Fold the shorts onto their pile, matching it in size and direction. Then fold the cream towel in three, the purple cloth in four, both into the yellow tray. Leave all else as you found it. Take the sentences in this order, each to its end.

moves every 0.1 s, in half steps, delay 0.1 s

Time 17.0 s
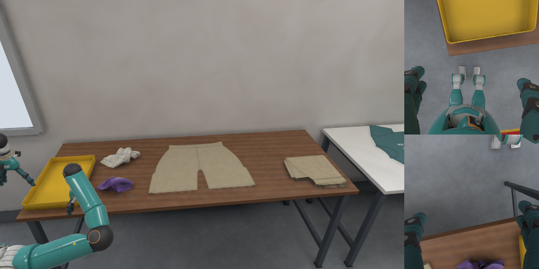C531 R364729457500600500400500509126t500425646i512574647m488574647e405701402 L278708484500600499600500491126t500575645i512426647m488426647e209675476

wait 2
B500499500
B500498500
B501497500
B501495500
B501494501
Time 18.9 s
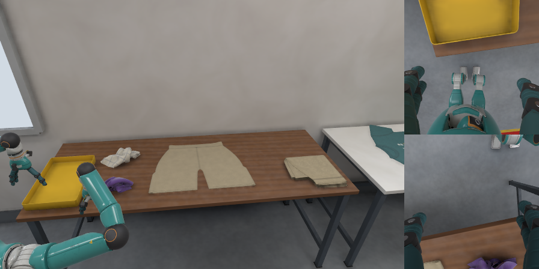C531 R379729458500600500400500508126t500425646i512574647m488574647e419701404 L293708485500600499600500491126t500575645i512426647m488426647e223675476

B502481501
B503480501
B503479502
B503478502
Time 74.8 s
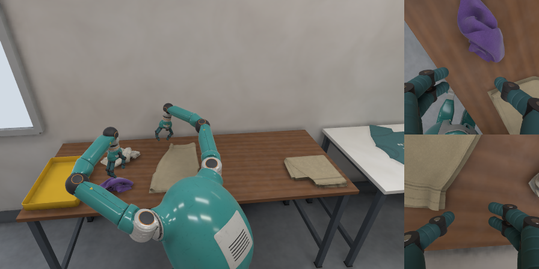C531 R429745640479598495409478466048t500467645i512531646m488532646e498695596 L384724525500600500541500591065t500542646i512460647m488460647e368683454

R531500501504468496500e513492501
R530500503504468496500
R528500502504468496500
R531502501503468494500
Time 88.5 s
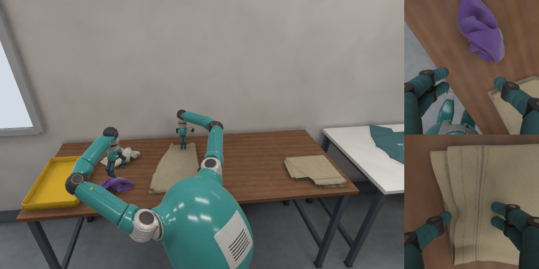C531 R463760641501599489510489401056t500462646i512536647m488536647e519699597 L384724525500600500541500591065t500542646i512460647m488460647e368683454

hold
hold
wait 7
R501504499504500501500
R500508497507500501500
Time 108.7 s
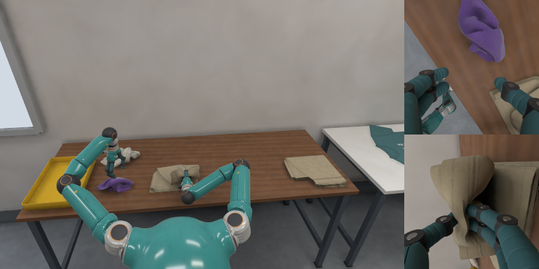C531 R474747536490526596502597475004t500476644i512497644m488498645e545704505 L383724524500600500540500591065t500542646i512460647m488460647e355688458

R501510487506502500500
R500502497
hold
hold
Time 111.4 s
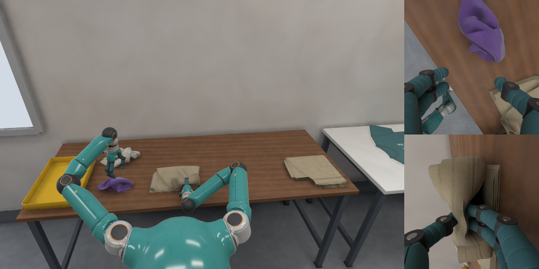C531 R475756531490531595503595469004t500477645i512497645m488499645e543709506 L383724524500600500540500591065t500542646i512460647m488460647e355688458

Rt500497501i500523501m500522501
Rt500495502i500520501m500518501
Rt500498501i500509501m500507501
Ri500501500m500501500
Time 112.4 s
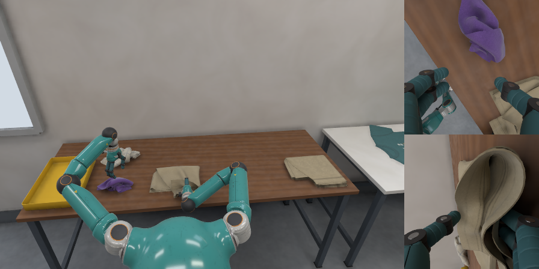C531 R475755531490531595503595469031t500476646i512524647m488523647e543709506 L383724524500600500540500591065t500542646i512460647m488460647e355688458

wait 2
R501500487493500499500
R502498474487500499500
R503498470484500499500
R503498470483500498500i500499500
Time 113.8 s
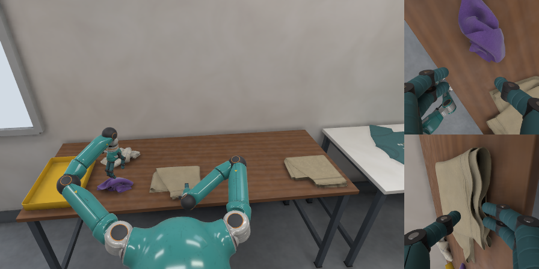C531 R476755513491557582506582443030t500476646i512523647m488523647e541698505 L383724524500600500540500591065t500542646i512460647m488460647e355688458

R503488500487500499500
R501482501487500499500
R501474501487500499500
R501468501487500499500
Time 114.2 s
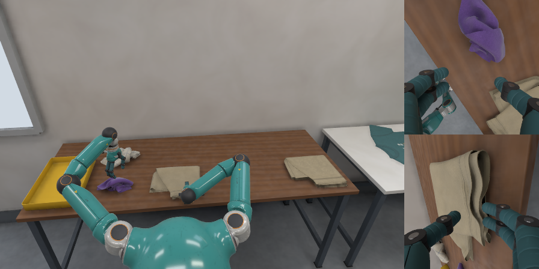C531 R477752513492565576507576436030t500476646i512523647m488523647e544694503 L383724524500600500540500591065t500542646i512460647m488460647e355688458

R504462501487500499500
R504458501490500499500
R506454503490500499500
R504456501489500498500
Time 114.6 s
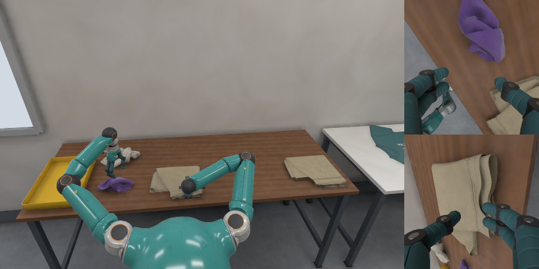C531 R478744513493571570507570429030t500476646i512523647m488523647e550689500 L383724524500600500540500591065t500542646i512460647m488460647e355688458

R503472500493500499500
R501490501
hold
hold
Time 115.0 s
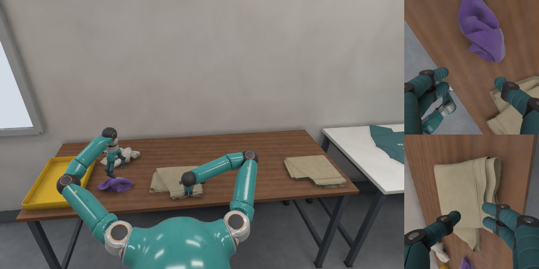C531 R478739513493574567508567426030t500476646i512523647m488523647e553685498 L383724524500600500540500591065t500542646i512460647m488460647e355688458

B501500500
B508500500
B522500500
B538499499
B550499499
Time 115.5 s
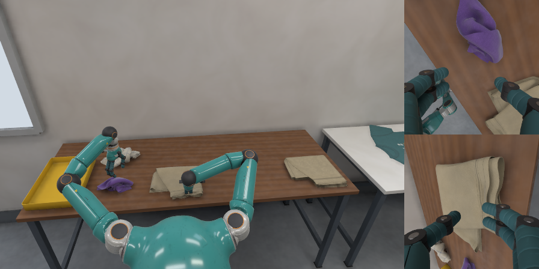C531 R478739516493574567507568427030t500476646i512523647m488523647e552685502 L383723527500600501540499591065t500542646i512460647m488460647e355688462

B556499499
B556500499
B552500499
B542499500
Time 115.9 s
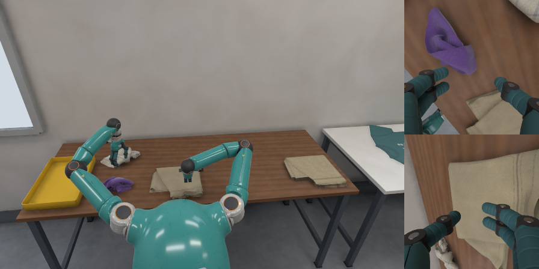C531 R476739540493574567507567426030t500476646i512523647m488523647e550685525 L381724552500600500541500591065t500542646i512460647m488460647e353688486

B529499500
B513500500
hold
hold
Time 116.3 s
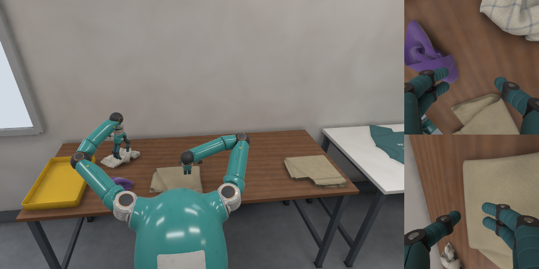C531 R475740555493574567507567426030t500476646i512523647m488523647e549685539 L380725566500600500541500591065t500542646i512460647m488460647e352688500

hold
hold
hold
hold
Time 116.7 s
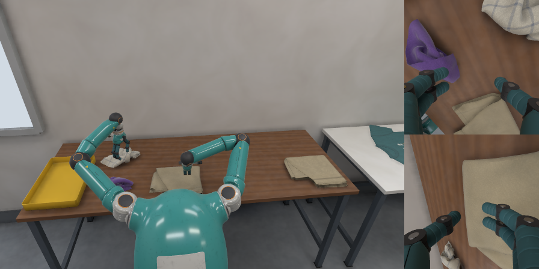C531 R475739553493574567507567426030t500476646i512523647m488523647e549685538 L380724565500600500541500591065t500542646i512460647m488460647e352688499

R502498515490500499500t500498499i500502500m500502500 L533502506500494500500t500502500i500497500m500497500
R506500532480500498500t500490499i500511500m500510500 L567504513497486500500t500503500i500496500m500496500
R509500538474500498500t500482500i500519500m500518500 L580508516497484500500t500503500i500497500
R507502536474500498500t500482500i500518500m500518500 L576510515497484500500
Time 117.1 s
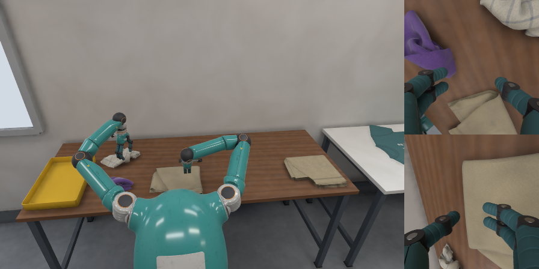C531 R475739557494579561508562422036t500473645i512526647m488526647e551686538 L387725566500600500536500593068t500543646i512458647m488458647e354688502

R504502534476498497500 L570514513499484499500
R506502532476498497500 L567518513500482500500
R507504531474500498500 L564520513497482500500
R507506531474500498500 L563522511497484500500e534500528
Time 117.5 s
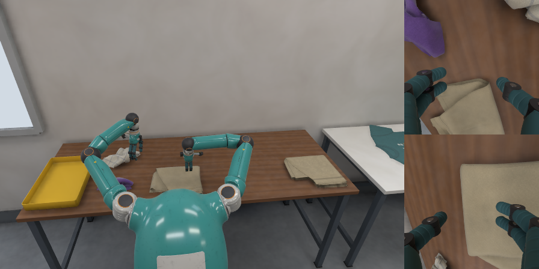C531 R476740564495589545509545411071t500455645i512543647m488543647e554688538 L402728569500600498524502597071t500545646i512456647m488456647e362688510

R506506529476500497500 L560526512499484499500e532496524
R505506527476500497500 L557526509499484499500e531504526
R505508524476500497500 L554530509499484499500e531508526
R505510524476500497500 L554532509499484501500
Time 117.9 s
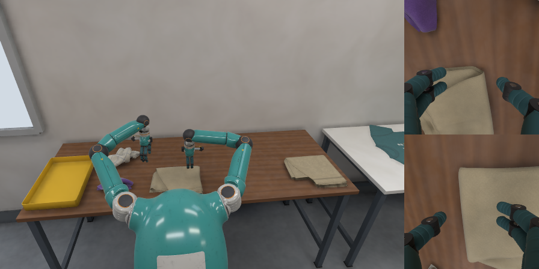C531 R478741570497596527510527404072t500455645i512543647m488544647e553691539 L416733571500600496512504599071t500545646i512456647m488456647e369688516

R505510524476500497500 L551530509499484501500
R507512522477500498500 L548532506499484499500
R505518521479500497500 L546538507499486499500
R504526520480500498500 L543544507497488500500
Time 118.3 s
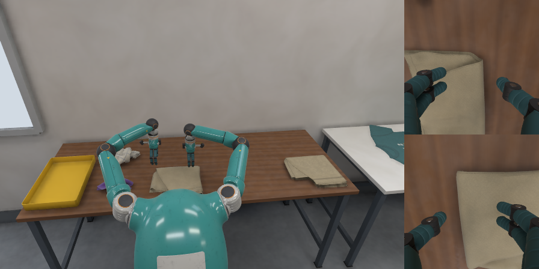C531 R479744574499600509510509401072t500455645i512543647m488544647e549694541 L427740572500600495499505600071t500545646i512456647m488456647e376690521

R504538517483500498500e481518509 L538550505497488500500
R505542515483500498500e481520509 L534552504499490499500
R503526508 L523534502
R501510501 L506512500500498500500
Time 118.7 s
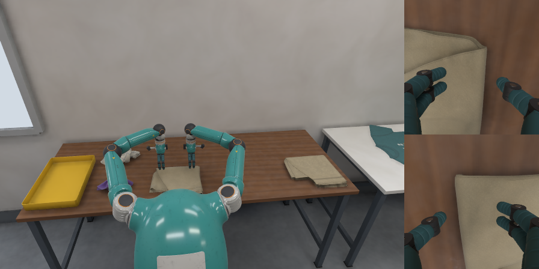C531 R480751578501600494510494401072t500455645i512543647m488544647e544698543 L436750573500600493491507599071t500545646i512456647m488456647e382695525

hold
hold
hold
hold
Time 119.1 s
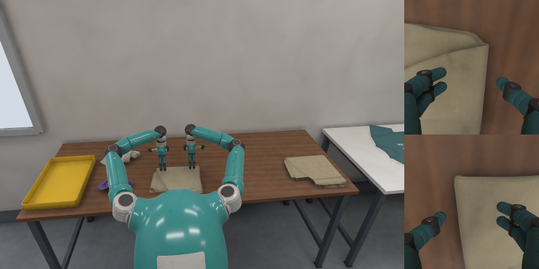C531 R480752578500600493510493401072t500455645i512543647m488544647e544699544 L437752573500600493490507599071t500545646i512456647m488456647e382695526

R500502500 L500502500
R500506500499500499500 L500508500
R500512500 L501512499499500499500
R500512500 L501512499
R500512500 L500510500
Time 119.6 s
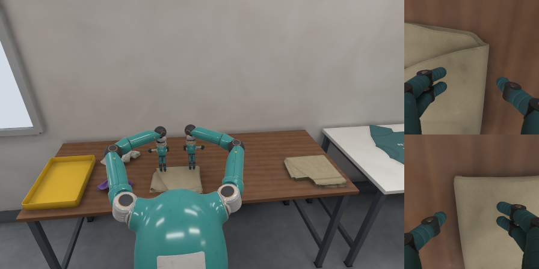C531 R480753578501600493510493401072t500455645i512543647m488544647e544700544 L437753573501600493490507599071t500545646i512456647m488456647e382696526

R500512500 L500512500
R500512500 L501512499
R500512500 L501512499
R500512497497500500500 L500512500
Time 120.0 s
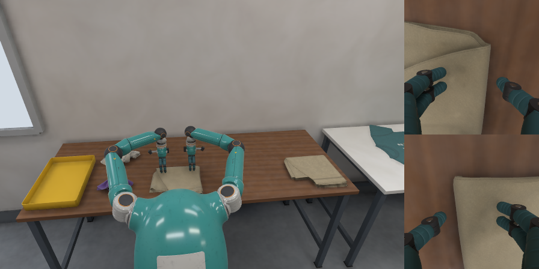C531 R480756578501600493510493401072t500455645i512543647m488544647e544701544 L437756573501600492490508599071t500545646i512456647m488456647e382697526

R500510497 L500512500499500499500
R500510500 L500510500
R500512500 L500510500
R500512500 L501512499
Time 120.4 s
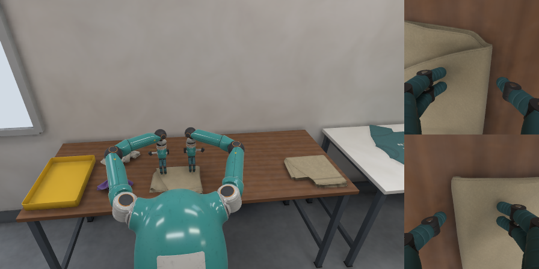C531 R480758578501600491510491401072t500455645i512543647m488544647e544703544 L437758573502600492490508599071t500545646i512456647m488456647e382699526

R500512500 L501512499
R500512500 L499512499
R500510500 L499510499
hold
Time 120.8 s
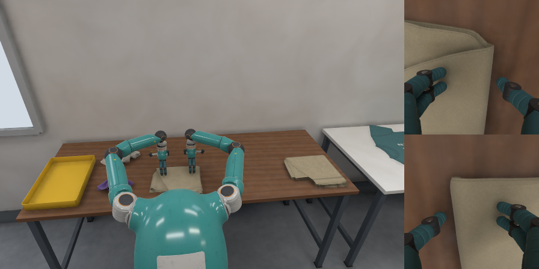C531 R480761578501600491510491401072t500455645i512543647m488544647e544704544 L437761573501600492490508599071t500545646i512456647m488456647e381700526

hold
hold
R500502500i500501500 L500502500
R500504500 L500506500499502501500
R501506499 L500508500
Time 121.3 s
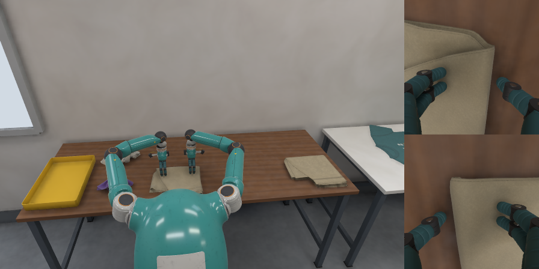C531 R480762578501600491510491401072t500455645i512544647m488544647e544704545 L437762573501600492490508599071t500545646i512456646m488456647e381700526

R501508499 L501506499500500500500
R500508500 L500506500
L500506500
L500506500
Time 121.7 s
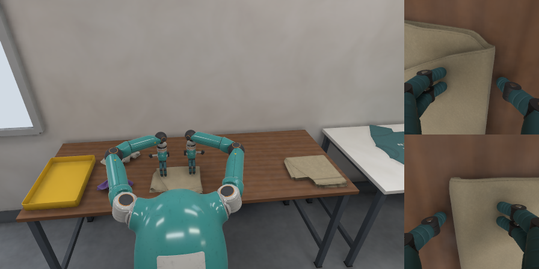C531 R480762577501600491510491401072t500455645i512544647m488544647e545705545 L437763573501600491490509599071t500545646i512457646m488456647e382701527

Ri500501500 L500506500i500499500
L500506500500500500500
R500506500
hold
Ri500502500
Rt500501500i500501500m500499500 Li500500501m500501500
R500506497t500505500i500495500m500495500 L500506497t500495499i500505500m500505500
R501506496500500500500 L501506496t500495500
R501506496t500505500i500495500m500495500 L500504494t500495500i500505500m500505500
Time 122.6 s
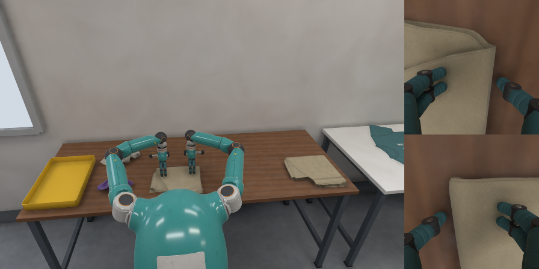C531 R480762577501600491510491401070t500456645i512543646m488543646e544705545 L437763572501600491490509599069t500544646i512458647m488457646e382701527

R501506496t500505500i500495500m500495500 L500504494500500500500t500495500i500505500m500505500
R501506496500500500500t500505500i500495500m500495500 Lt500495500i500505500m500505500
R501506496499500499500t500505500i500495500m500495500 L500506497500500500500t500495500i500505500m500505500
R501506496t500505500i500495500m500495500 L501506496t500495500
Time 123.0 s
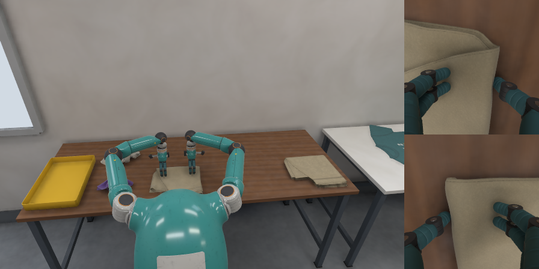C531 R480762576501600490510490401059t500462645i512538646m488538646e545705545 L437763571501600490490510599058t500537645i512463646m488462646e381701526

R501506496t500505500i500495501m500495501 L501506496500500500500t500495500i500505501m500505501
R501506496499500499500t500505500m500495501 L501506496497500500500t500495500m500505501
R501506496497500500500t500505500i500495500m500495500 L500506494t500495500i500505500
R501508496t500505500i500495500m500495500 Lt500495500i500505500m500505500
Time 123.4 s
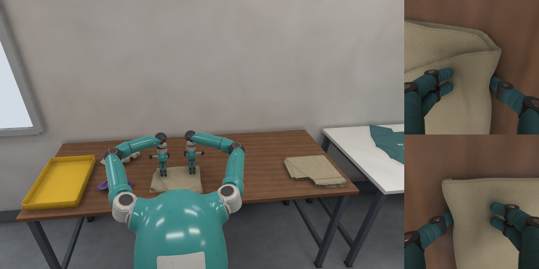C531 R480762575502599489510489401049t500467646i512533647m488533647e545705545 L437763570502599489490511599048t500532646i512467647m488467647e381701526

R501508496497500500500t500505500i500495500m500495500 L500506497499500499500t500495500i500505500m500505500
R501506496t500505500i500495500m500495500 L500508494497500500500t500495500i500505500m500505500
R501508496497500500500t500505500i500495500m500495500 L500508494497498500500t500494500i500505500m500505500
R503508494496500499500t500505500i500495500m500495500 L500506494497500500500t500494500i500505500m500505500
